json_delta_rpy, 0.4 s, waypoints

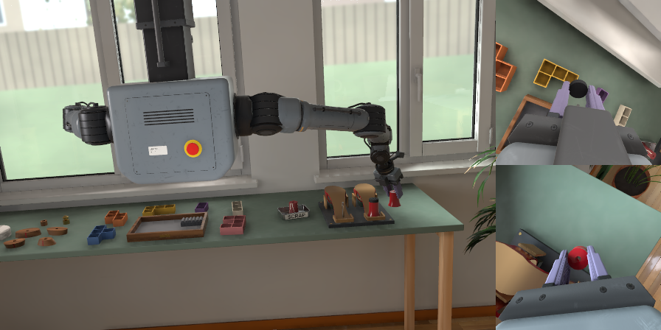R 526 -709 75, 34 -33 -88, -69 -72 0, 35. L 658 250 176, 45 0 -89, 37 -91 18, 34. Base. Camera -1290 -316 655, 97 10 -23, 8 -99 -8

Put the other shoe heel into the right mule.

{"right": {"position": {"x": -6.4, "y": 20.8, "z": 81.3}, "rotation": {"roll": 0.0, "pitch": -0.1, "yaw": 1.6}, "grip": 0.25}, "left": {"position": {"x": -0.1, "y": 0.2, "z": -0.2}, "grip": 0.22}}
